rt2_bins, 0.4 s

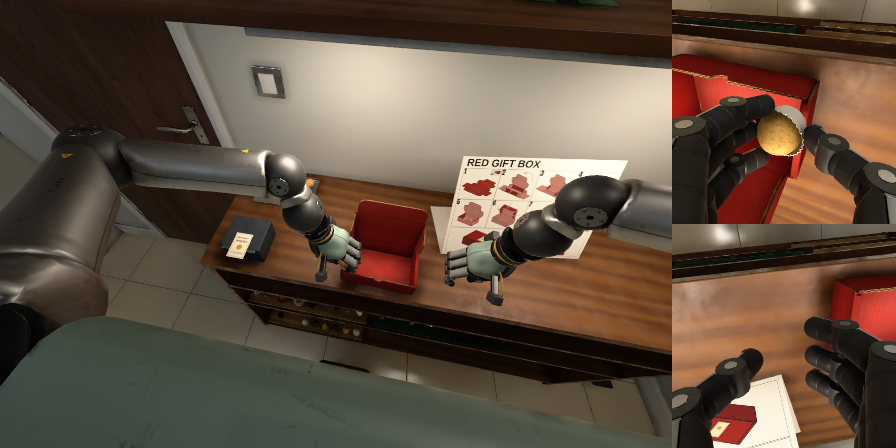R 426 -241 133, 9 13 -99, 1 99 14, 31, tips 0 -25 145, 23 24 147, 0 24 147, -23 24 147. L 420 50 116, 10 -33 -94, 4 94 -33, 32, tips 0 23 144, 23 -16 145, 0 -27 147, -23 -18 146. Base. Head 11 55. Camera 126 13 707, 56 11 -82, 19 -98 0

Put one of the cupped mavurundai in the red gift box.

0 128 128 128 128 128 128 192 128 128 128 128 128 128 128 128 128 128 128 128 153 54 119 128 128 128 220 128 128 128 128 128 128 128 128 128 128 128 128 128 128 128 128 128
